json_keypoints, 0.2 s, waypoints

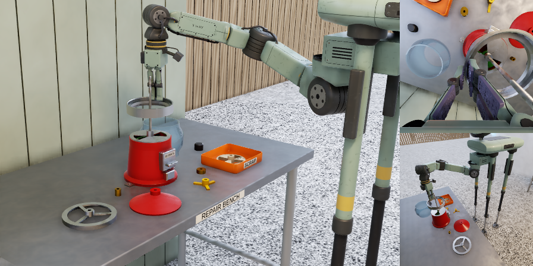R 745 168 255, 0 -1 -100, -42 91 -1, 7. Base. Camera -368 1381 645, 58 -75 -30, -79 -62 2
{"arm": {"points": [745.3, 169.1, 374.9, 751.1, 156.2, 255.0, 739.6, 180.8, 254.8]}, "base": [0.0, 0.0, 0.000]}

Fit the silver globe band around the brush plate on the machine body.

{"arm": {"points": [745.6, 168.5, 335.9, 749.6, 159.4, 215.9, 741.2, 177.6, 215.9]}, "base": [-0.1, 0.0, 0.000]}
